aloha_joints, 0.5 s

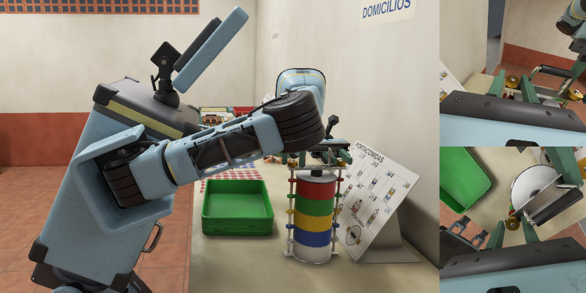R joints 138 15 -89 92 111 -96 18, 458 -14 295, -1 0 -100, 87 -49 0, 36. L joints 95 26 -58 77 136 -51 -66, 596 -16 295, 0 -100 -9, -100 0 0, 34. Torso joints 411. Base. Camera 189 -928 580, 7 97 -25, 100 -7 0
[1.653, 0.450, -1.021, 1.345, 2.369, -0.897, -1.145, 0.30, 2.400, 0.254, -1.555, 1.600, 1.940, -1.669, 0.312, 0.33, 0.411, 0.000, 0.000, 0.000]

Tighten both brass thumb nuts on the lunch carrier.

[1.653, 0.450, -1.021, 1.345, 2.369, -0.896, -1.145, 0.27, 2.397, 0.255, -1.556, 1.603, 1.936, -1.666, 0.313, 0.31, 0.411, 0.000, 0.000, 0.000]
